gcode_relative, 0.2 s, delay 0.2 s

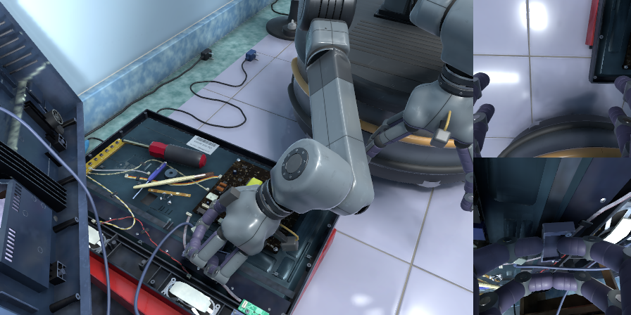R 682 -179 88, 28 -55 -79, 94 32 11, 13, tips 23 -17 155, 22 15 156, -22 7 154, -22 -7 154. L 421 96 203, 0 0 -100, 0 -100 0, 151, tips 22 88 176, 22 -88 176, -22 -88 176, -22 88 176. Camera 975 55 666, -63 -36 -69, -51 86 2

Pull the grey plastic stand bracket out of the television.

T1 G91 G1 X0.0 Y0.0 Z0.0 A0.0 B0.0 C0.0 S23.3
T1 M100 (thumb) 0.0 -3.9 0.0
T1 M100 (index) 0.0 3.9 0.1
T1 M100 (middle) 0.0 2.4 0.5
T1 M100 (ring) 0.0 -3.5 0.3
